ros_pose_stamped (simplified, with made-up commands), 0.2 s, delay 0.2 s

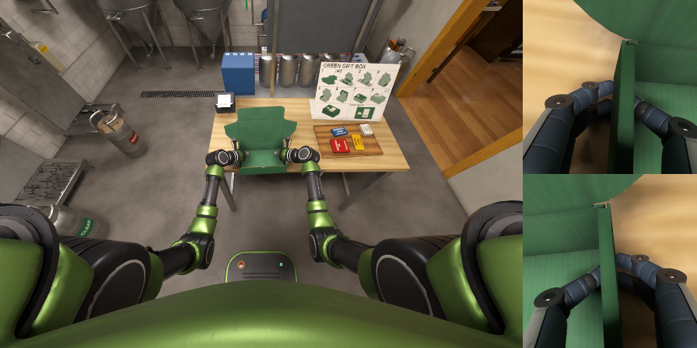R 667 -117 23, 66 5 -75, 6 -100 -2, 4, tips 0 -8 143, 12 13 147, -12 14 146. L 659 118 25, 66 6 -75, 7 -100 -2, 7, tips 0 21 143, 12 -3 146, -12 -2 145. Base. Camera 100 -1 782, 50 0 -87, -1 -100 0
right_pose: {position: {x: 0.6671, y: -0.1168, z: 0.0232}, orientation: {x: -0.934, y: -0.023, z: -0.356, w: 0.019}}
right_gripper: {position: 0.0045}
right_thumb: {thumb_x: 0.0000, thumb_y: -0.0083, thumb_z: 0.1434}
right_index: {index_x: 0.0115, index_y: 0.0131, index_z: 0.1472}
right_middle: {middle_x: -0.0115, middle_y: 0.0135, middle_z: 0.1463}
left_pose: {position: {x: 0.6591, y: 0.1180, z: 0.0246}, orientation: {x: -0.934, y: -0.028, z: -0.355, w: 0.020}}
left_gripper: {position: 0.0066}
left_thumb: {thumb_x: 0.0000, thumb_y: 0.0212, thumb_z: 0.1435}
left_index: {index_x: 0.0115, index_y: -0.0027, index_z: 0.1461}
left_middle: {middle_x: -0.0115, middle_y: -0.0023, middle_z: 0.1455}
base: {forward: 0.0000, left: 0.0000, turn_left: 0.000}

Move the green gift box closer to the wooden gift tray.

right_pose: {position: {x: 0.6661, y: -0.1137, z: 0.0223}, orientation: {x: -0.930, y: 0.001, z: -0.368, w: 0.015}}
right_gripper: {position: 0.0000}
right_thumb: {thumb_x: 0.0000, thumb_y: -0.0018, thumb_z: 0.1405}
right_index: {index_x: 0.0115, index_y: 0.0012, index_z: 0.1426}
right_middle: {middle_x: -0.0115, middle_y: 0.0032, middle_z: 0.1428}
left_pose: {position: {x: 0.6713, y: 0.1156, z: 0.0232}, orientation: {x: -0.923, y: 0.000, z: -0.384, w: 0.009}}
left_gripper: {position: 0.0000}
left_thumb: {thumb_x: 0.0000, thumb_y: 0.0201, thumb_z: 0.1431}
left_index: {index_x: 0.0115, index_y: 0.0074, index_z: 0.1413}
left_middle: {middle_x: -0.0115, middle_y: 0.0069, middle_z: 0.1415}
base: {forward: 0.0000, left: 0.0001, turn_left: 0.001}
